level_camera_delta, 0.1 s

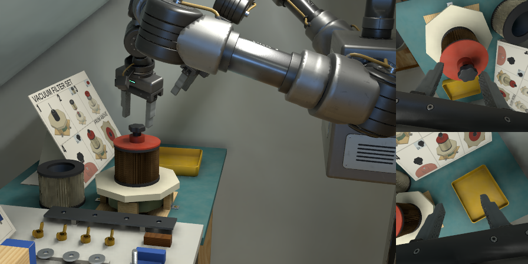R -41 300 1417, -50 84 21, 39 0 92, 62. L -137 320 1154, -7 96 27, -84 -20 51, 62. Base. Camera 575, 1 29 96, 100 -4 0

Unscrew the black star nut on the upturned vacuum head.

R500499499500500500500 L495497528477509496500 B500500500
